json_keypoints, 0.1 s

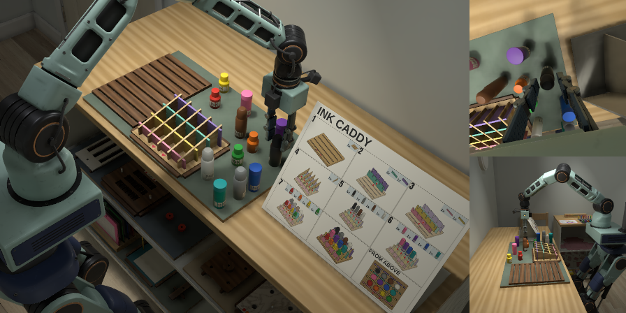R 568 -170 905, 0 0 -100, -1 -100 0, 41. Base. Camera -274 -828 1910, 51 48 -71, 72 -69 5
{"arm": {"points": [567.9, -170.0, 1025.0, 568.6, -139.5, 905.0, 568.2, -200.3, 904.9]}, "base": [0.0, 0.0, 0.000]}

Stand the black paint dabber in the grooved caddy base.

{"arm": {"points": [567.9, -170.0, 1025.0, 568.3, -159.5, 905.0, 568.4, -180.3, 905.0]}}
